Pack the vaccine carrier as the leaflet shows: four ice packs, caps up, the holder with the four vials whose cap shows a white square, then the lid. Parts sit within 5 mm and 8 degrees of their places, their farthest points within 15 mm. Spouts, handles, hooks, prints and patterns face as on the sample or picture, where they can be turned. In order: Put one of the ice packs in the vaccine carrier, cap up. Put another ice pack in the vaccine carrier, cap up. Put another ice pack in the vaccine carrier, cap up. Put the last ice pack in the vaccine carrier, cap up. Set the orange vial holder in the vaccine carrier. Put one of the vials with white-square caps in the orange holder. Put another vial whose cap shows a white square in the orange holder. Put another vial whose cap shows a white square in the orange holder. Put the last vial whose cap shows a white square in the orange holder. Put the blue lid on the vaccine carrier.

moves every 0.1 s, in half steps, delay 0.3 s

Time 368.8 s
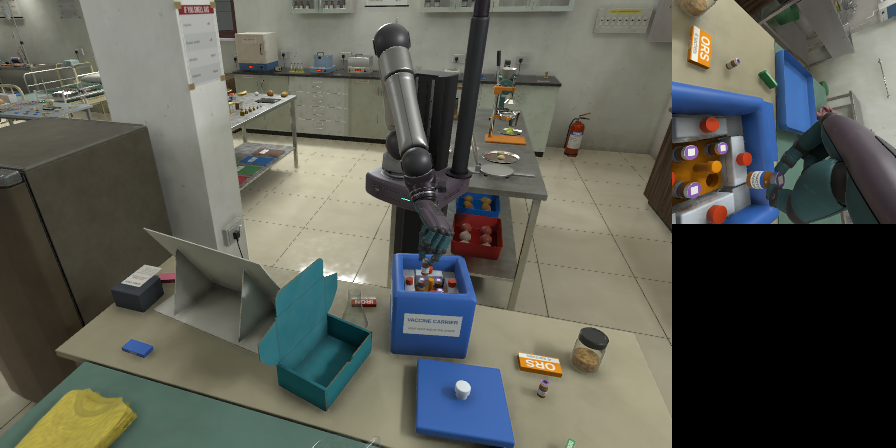C528 R550636461470592473563498422005t516532624i516558626m507545563r490543556l478542551e533524554

R500542503
R500568503
R500580503500500503500
R500578503
R501566504
R501552504
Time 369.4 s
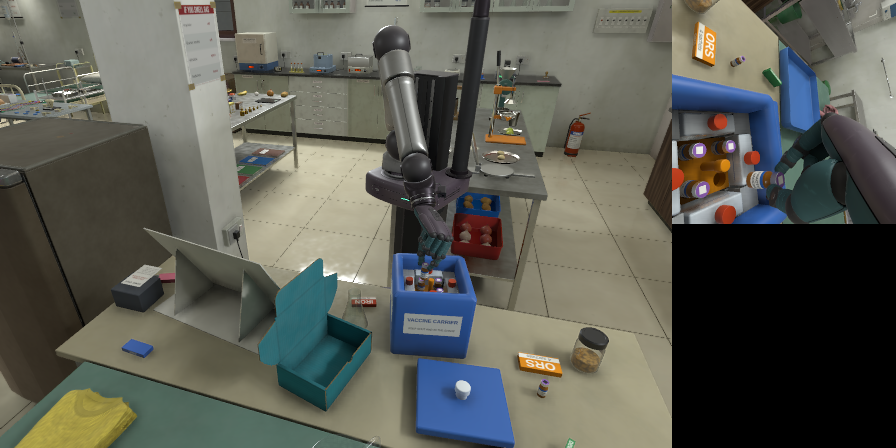C528 R550644461469592474563499422005t516532624i516558626m507545563r490543556l478542551e532528547

R499540504
R499532504
R500528503
R500520503
hold
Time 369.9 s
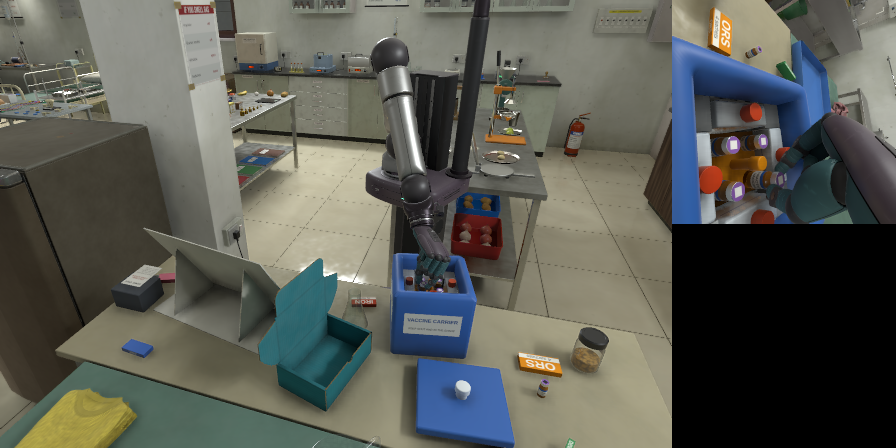C528 R550656461468591474563500422005t516532624i516558626m507545563r490543556l478542551e530533538

hold
hold
Rt501509498i501491497
Rt500503499i500497499
R500498503t500499500i500501500
